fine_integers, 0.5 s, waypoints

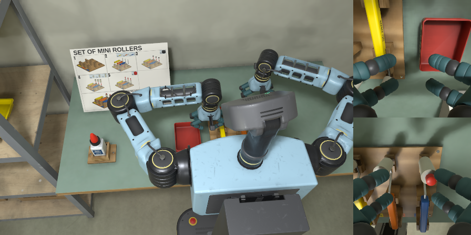R 454 -154 983, 0 1 -100, -1 -100 -1, 52, tips 19 -34 117, 19 34 117, -19 34 117, -19 -34 117. L 332 62 986, 0 0 -100, 0 100 0, 35, tips 19 26 110, 19 -25 110, -19 -25 110, -19 26 110. Base. Camera -270 203 1992, 54 -2 -84, -7 -100 -2
45447,-15444,98312,-31345,83,-37,5204,1857,-3426,11710,1857,3399,11693,-1857,3436,11720,-1857,-3426,11711,33156,6249,98576,42,-31387,38,3485,1861,2569,10995,1857,-2536,10961,-1857,-2530,11015,-1857,2570,10998,0,0,0

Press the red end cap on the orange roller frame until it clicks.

46868,-28089,106302,-31389,86,50,5196,1857,-3481,11709,1857,3467,11695,-1857,3467,11726,-1857,-3466,11717,33135,6208,98570,40,-31392,9,3484,1860,2684,10971,1857,-2625,10972,-1857,-2556,11026,-1857,2605,10993,-2,-28,-2
